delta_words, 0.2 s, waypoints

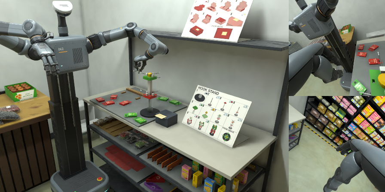R -464 287 1145, 0 100 0, 67 0 -74, 96, tips 17 -13 122, 29 106 123, 6 107 125, -18 107 121. L -42 413 1638, -12 96 26, 96 18 -23, 2, tips 17 -33 123, 24 -58 125, 6 -45 63, -14 -43 56. Base. Camera 806, 0 35 94, 100 1 0

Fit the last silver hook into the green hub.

R up 2 away 2 tipaway 0 L right 21 down 23 away 27 tipnear 4 cw 11 tipright 10 close 2t503488497i499513495m500500500r500500500
